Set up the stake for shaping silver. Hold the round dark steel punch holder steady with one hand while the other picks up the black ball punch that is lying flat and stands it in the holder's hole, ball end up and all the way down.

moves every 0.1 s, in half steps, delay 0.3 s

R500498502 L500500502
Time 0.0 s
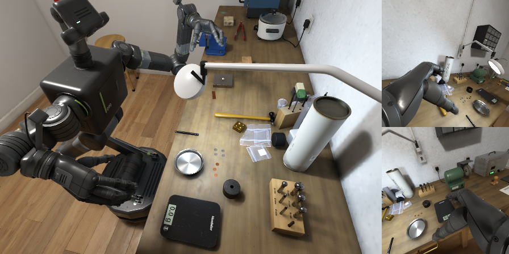C548 R452605312559567545564494424096t515488623i521606624m504606625r487607622l472604602e336606298 L510590441493551414412538530096t515512623i521394624m504394625r487393622l472396602e474650507

hold
Ri501500500r500489501l500498501
Ri502500500m501500500r500458494l502476507 L500498500
Rm502500500r502436467l506446496
Rm502500500r503448447l507438468
Ri501500500r502477454l504461454
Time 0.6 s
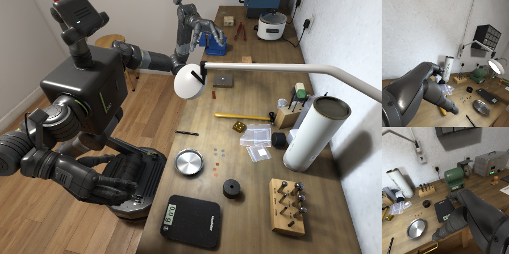C548 R452605312559567545564494424096t515488623i522605624m504606625r487600622l472603603e336606298 L510590441493551414412538530096t515512623i521394624m504394625r487393622l472396602e474650507

Rr501497475l502488462
Rr500500493
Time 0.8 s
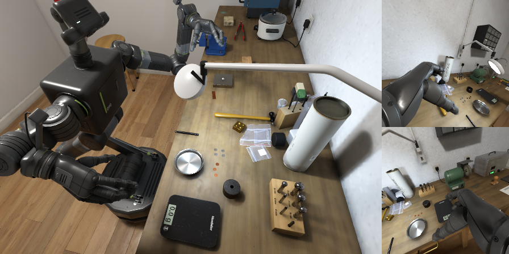C548 R452605312559567545564494424096t515488623i523605624m505606625r488551604l476564606e336606298 L510590441493551414412538530096t515512623i521394624m504394625r487393622l472396602e474650507

Rr500499497
Rl500500498 Lm500502500
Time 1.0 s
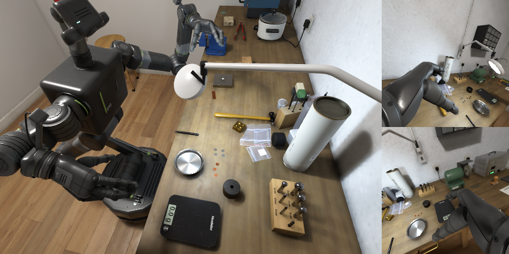C548 R452605312559567545564494424096t515488623i523606624m506606625r490540574l478538578e336606298 L510590441493551414412538530096t515512623i521394624m504394625r487393622l472396602e474650507

Li498500500m500519499r500511501l500502501
Li496500500m500544485r500542494l502524507
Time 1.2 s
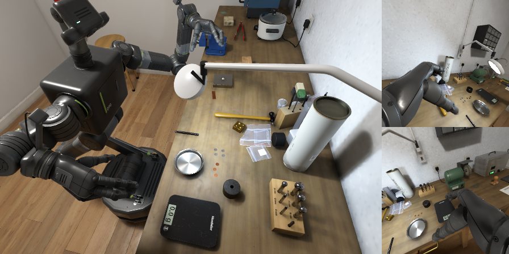C548 R452605312559567545564494424096t515488623i524605624m506606625r490540567l479539561e336606298 L510590441493551414412538530096t515512623i521394624m504394625r487393622l472396602e474650507

Li495500500m502556462r502564467l506554496
Lm502542456r503552448l507562468
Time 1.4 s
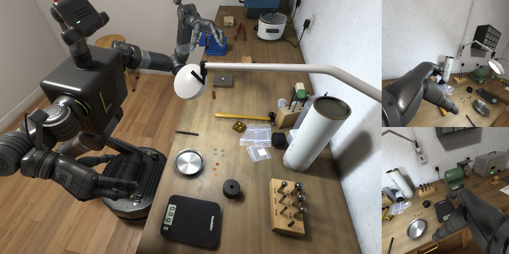C548 R452605312559567545564494424096t515488623i524605624m506606625r490540567l479539561e336606298 L510590441493551414412538530096t515512623i521394624m504395625r487393622l472396602e474650507

Li498500500m502519468r502524454l504539454
Lr501504475l502512462
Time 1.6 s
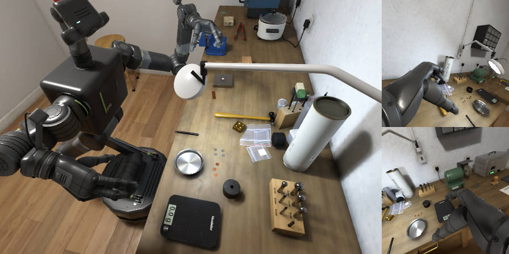C548 R452605312559567545564494424096t515488623i524605624m506606625r490540567l478539560e336606298 L510590441493551414412538530081t515512623i518394624m504438610r488435615l474421609e474650507

Lm500502493
Ri500498501 Li499501500m500500495r500500496l501500495
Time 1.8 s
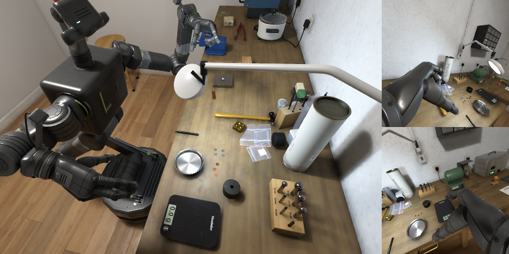C548 R452605312559567545564494424096t515488623i524605624m506606625r490540567l478539560e336606298 L510590441493551414412538530071t515512623i516396624m506456582r490460575l478462578e474650507

R511504504t500505501i500493501m500495500 L498500500507496496500t500494501i499506501l500500498
R528514508498500502500 L495500497518490490500t500489501i500511501
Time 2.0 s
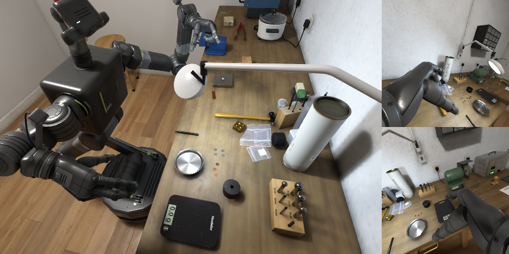C548 R452605312559567545564494424096t515488623i524605624m506606625r490540567l478539560e336606298 L510590441493551414412538530071t515512623i516395624m506456579r490460569l478461563e474650507

R550524512499500506500t500504501m500495500 L492500490531484483500t500488501i500514498l500500499
R566532512499500506500t500503501i500501500m500499500 L489500486540480479500t500489499i500513493
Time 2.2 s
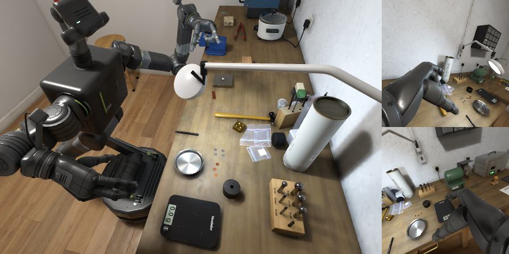C548 R453605312559567545564494424096t515489623i524603625m506605625r490540567l478539560e336606298 L510590441494552415412538529069t515511623i515397624m506456575r490460566l479461561e474649507

R574536510499500504500t500510502i500497501m500496501r500501499l501500499 L484504483546480476500t500490494i500513486
R575536508497502505500t500503500i500499500m500497500 L481506480548480475500t500488486i501512485
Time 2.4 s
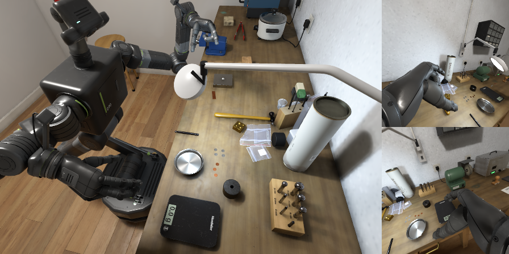C548 R457607313558568544565495424093t515492624i524598625m506602625r490540567l478539560e341605295 L509590440502561421413540529056t515502624i515406625m506456574r490460566l478461560e475646509

R577536505497502505500t500506501i500496500m500497500r500500499 L475516469552486474500t500489484i501511490
R577536504t500513501i500493501m500493500r500500497l500500498 L472528457554494474500t501490488i502510496
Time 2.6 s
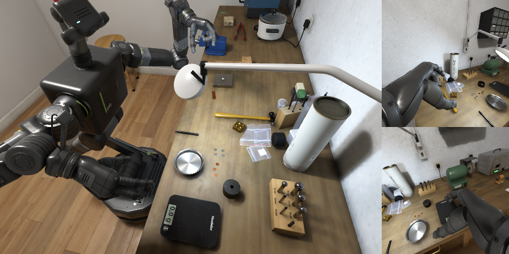C548 R463610314557569545565496424092t515493625i524599625m506601625r490540566l478539560e345604292 L509591439510569429414542529048t515498624i515414621m506456574r490460566l478461560e476642511

R574536502499500504500t500497500i500502500m501500500r500500501l500500501 L471548445552504476500t501489494i501509499
R574536502t500494499m500502500r500500501l500500501 L471566433549514481500t501490498e523472466
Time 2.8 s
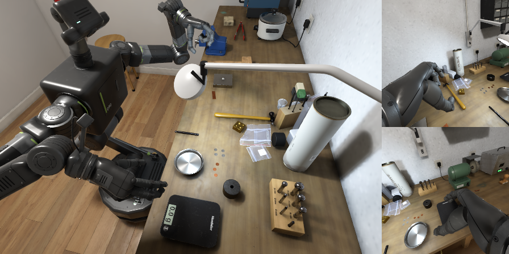C548 R473615315556571543565496424084t515498625i524597626m506598626r490540566l479539559e359605285 L506593437523582447417545532033t516487613i516423609m506456574r490460566l478461560e479632512

R574536502499502504500i500505499 L471582426544522484500t500496499i500504500e518486469
R575536504 L471590426538526487500e515504466
